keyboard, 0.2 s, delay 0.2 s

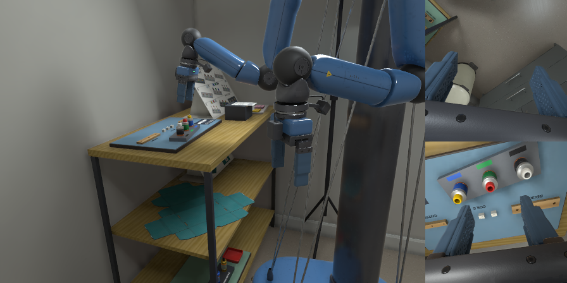R -117 175 1133, -18 98 4, -38 -3 -93, 60. L 155 260 588, 0 100 0, 24 0 -97, 94. Base. Camera 1200, -1 30 95, 100 5 0

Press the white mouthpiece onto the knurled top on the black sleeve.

R> d1 w1
